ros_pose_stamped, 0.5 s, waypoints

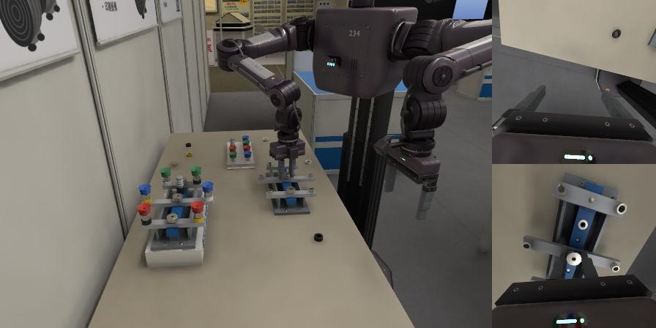R 358 -37 71, 1 0 -100, -94 34 0, 27. L 436 383 190, 0 0 -100, -52 -86 0, 110. Base. Camera 1149 624 609, -61 -66 -44, -73 68 -2
right_pose: {position: {x: 0.3579, y: -0.0367, z: 0.0714}, orientation: {x: -0.576, y: 0.817, z: -0.001, w: 0.003}}
right_gripper: {position: 0.0275}
left_pose: {position: {x: 0.4357, y: 0.3831, z: 0.1902}, orientation: {x: 0.963, y: -0.269, z: 0.000, w: 0.000}}
left_gripper: {position: 0.1100}
base: {forward: 0.0000, left: 0.0000, turn_left: 0.000}

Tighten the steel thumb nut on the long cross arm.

right_pose: {position: {x: 0.3576, y: -0.0367, z: 0.0717}, orientation: {x: -0.423, y: 0.906, z: -0.002, w: 0.002}}
right_gripper: {position: 0.0000}
left_pose: {position: {x: 0.4360, y: 0.3831, z: 0.1901}, orientation: {x: 0.963, y: -0.269, z: 0.000, w: 0.000}}
base: {forward: 0.0000, left: 0.0001, turn_left: 0.000}
